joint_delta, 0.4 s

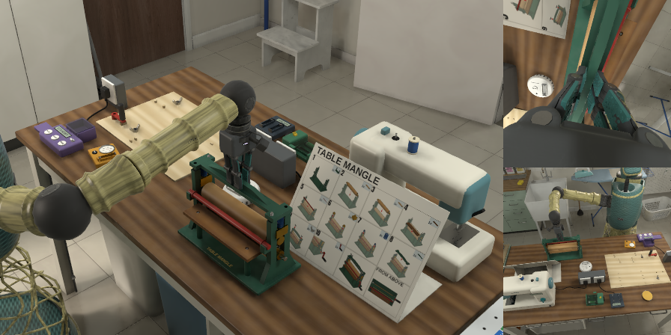R joints 130 54 63 85 -68 -99 -86, 769 -437 246, -1 1 -100, -92 -39 1, 14. Torso joints 446. Base. Camera 371 -1718 1204, 26 78 -57, 94 -33 -1

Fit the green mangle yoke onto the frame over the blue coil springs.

R491504510505492499503486
